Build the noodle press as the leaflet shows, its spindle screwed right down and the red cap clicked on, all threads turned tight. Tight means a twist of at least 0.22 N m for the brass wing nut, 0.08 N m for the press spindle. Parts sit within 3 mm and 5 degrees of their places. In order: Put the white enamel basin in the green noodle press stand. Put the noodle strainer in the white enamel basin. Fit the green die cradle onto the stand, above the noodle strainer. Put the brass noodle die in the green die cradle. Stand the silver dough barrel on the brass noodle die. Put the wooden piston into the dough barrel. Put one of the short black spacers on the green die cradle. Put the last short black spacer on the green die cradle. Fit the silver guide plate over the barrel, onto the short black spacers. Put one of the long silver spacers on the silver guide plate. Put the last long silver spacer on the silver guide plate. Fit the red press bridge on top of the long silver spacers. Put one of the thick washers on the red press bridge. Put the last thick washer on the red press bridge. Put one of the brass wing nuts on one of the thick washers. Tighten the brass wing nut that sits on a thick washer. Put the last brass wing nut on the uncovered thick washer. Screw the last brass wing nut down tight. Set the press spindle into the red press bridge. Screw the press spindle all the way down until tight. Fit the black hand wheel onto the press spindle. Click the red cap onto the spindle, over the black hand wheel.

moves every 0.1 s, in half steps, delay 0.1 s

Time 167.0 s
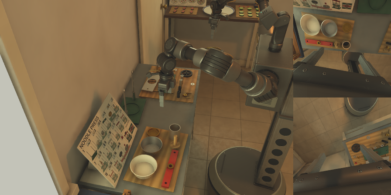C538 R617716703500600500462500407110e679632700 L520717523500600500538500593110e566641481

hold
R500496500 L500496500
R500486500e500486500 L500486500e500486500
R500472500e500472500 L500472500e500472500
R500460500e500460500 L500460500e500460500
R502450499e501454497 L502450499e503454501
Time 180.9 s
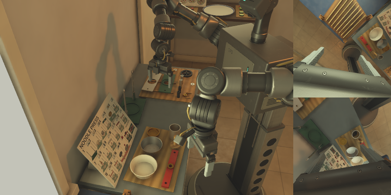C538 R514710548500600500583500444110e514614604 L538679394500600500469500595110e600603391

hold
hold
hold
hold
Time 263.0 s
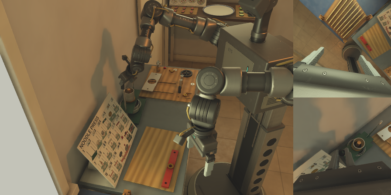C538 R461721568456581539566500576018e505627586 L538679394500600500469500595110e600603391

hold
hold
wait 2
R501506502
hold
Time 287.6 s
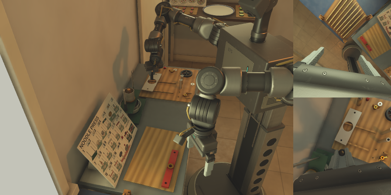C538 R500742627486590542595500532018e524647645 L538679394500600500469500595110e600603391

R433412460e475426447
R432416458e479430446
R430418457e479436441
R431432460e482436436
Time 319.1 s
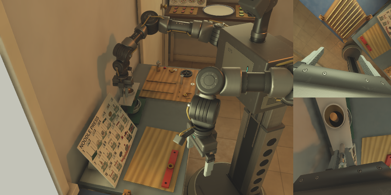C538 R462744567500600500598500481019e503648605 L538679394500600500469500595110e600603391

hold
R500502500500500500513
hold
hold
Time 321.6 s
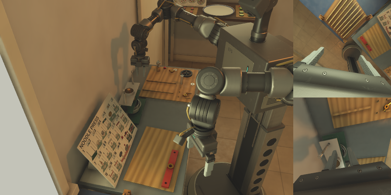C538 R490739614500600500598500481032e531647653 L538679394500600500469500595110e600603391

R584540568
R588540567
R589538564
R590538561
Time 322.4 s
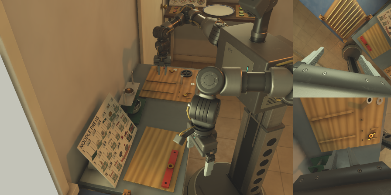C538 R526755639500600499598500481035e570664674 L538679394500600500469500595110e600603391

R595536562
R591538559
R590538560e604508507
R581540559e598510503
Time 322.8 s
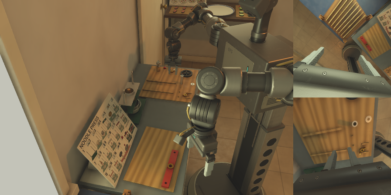C538 R545762652500600500598500481035e591664678 L538679394500600500469500595110e600603391

R570538552
R555532543
R541526533
R526518522
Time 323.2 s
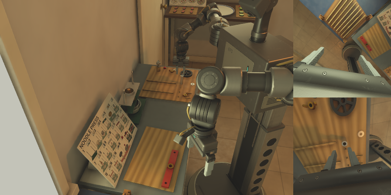C538 R557769661500600500598500481035e604665677 L538679394500600500469500595110e600603391

R513510512
hold
hold
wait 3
R500518500
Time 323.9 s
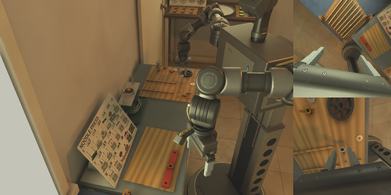C538 R558770662500600500598500481035e606665677 L538679394500600500469500595110e600603391

R500536500e491522499
R500544500e485522499
R500540500e485518499
R502524499e489508500
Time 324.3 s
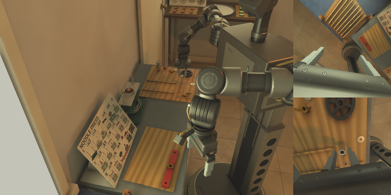C538 R558777662500600500598500481035e603669677 L538679394500600500469500595110e600603391

Re497506499
R500500500
R500500500
hold
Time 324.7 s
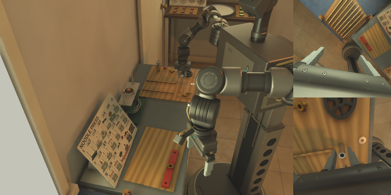C538 R558779662500600500598500481035e603669677 L538679394500600500469500595110e600603391

R500500500500502500465
hold
R500500500500500500500
hold
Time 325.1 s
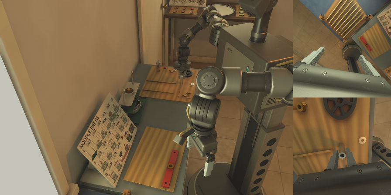C538 R558779662500600500598500480019e603670677 L538679394500600500469500595110e600603391

hold
hold
R500494500
R500488500
R502472499
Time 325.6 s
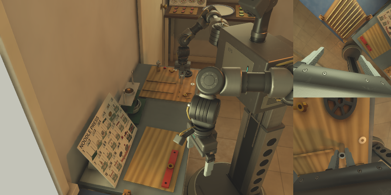C538 R558778662500600500598500481019e603669677 L538679394500600500469500595110e600603391

R499456498
R496438495
R487430490e513476501
R472432483e490482502
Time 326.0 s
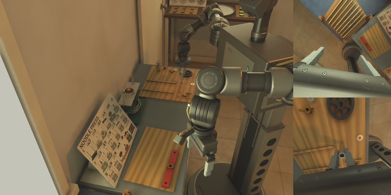C538 R557767661500600500598500481019e606664677 L538679394500600500469500595110e600603391

R455442472e463488504
R435462461e433498505
R421478451
R408486446
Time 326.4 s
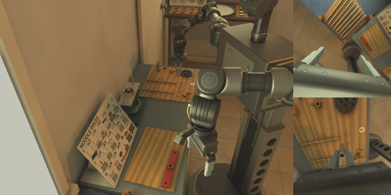C538 R546759654500600500598500481019e595663678 L538679394500600500469500595110e600603391

R406484444
R406474444
R410464445
R413452448
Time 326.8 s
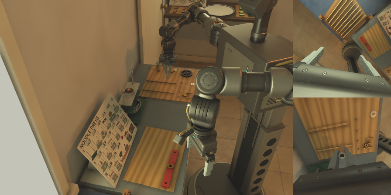C538 R527754643500600500598500481019e573662675 L538679394500600500469500595110e600603391

R417444451
R434452463
R454464475
R467470481
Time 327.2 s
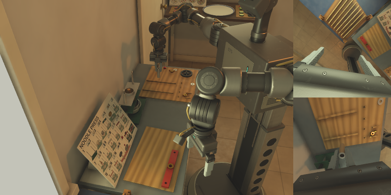C538 R514745636500600500598500481019e561661672 L538679394500600500469500595110e600603391

R467472483
R467470481e464482484 Le502500499
R454458475e455464477 Le500500500
R439440470e444446466
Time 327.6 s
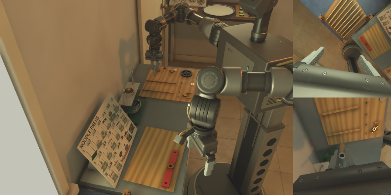C538 R508740632500600500598500481019e554659669 L538679394500600500469500595110e600603391

R426430464e434436457
R425428462e436434452
R420428460
R418432461
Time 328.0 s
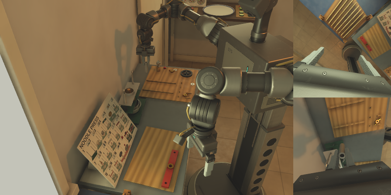C538 R493726625500600500598500481019e542648661 L538679394500600500469500595110e600603391

R421444462e441442435
R424458465e447444435
R438474473e457460444
R453490479
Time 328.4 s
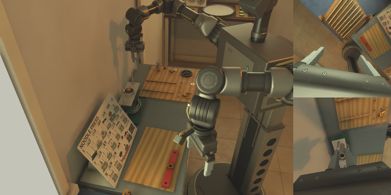C538 R476715618501600500598500481019e528634646 L538679394500600500470500595110e600603391

R470502488
R483506496
R493504498
hold
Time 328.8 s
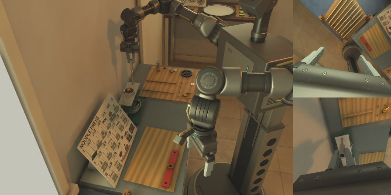C538 R472716616500600500598500481019e525634642 L538679394500600500469500595110e600603391

hold
R502500499
hold
hold
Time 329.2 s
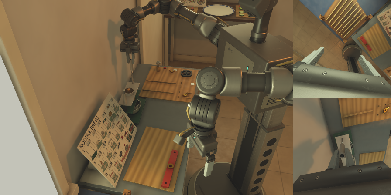C538 R472716616500600500598500481019e525634642 L538679394500600500469500595110e600603391

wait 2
R500504500
R502508499
R502510499
R500512500
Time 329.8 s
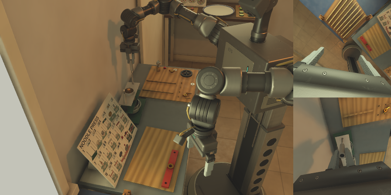C538 R472717616500600500598500481019e525635643 L538679394500600500469500595110e600603391

R500512500
R500512500
R502510499
R502512499
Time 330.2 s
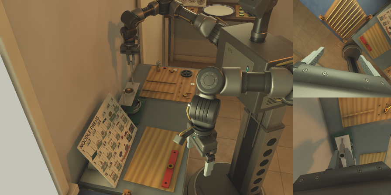C538 R472719616500600500598500481019e525636643 L538679394500600500469500595110e600603391

R500512500
R500512500
R500510500
R500506500
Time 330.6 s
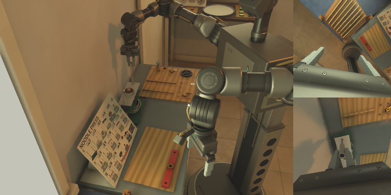C538 R472722616500600500598500481019e524637643 L538679394500600500469500595110e600603391

hold
hold
R502502499
R500516500
R500534500
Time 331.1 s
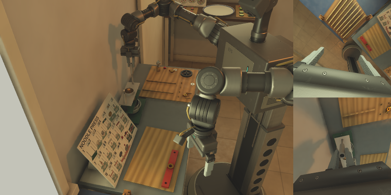C538 R472723616500600500598500481019e524637643 L538679394500600500469500595110e600603391

R501554502
R501566502
R500572500
R500568500
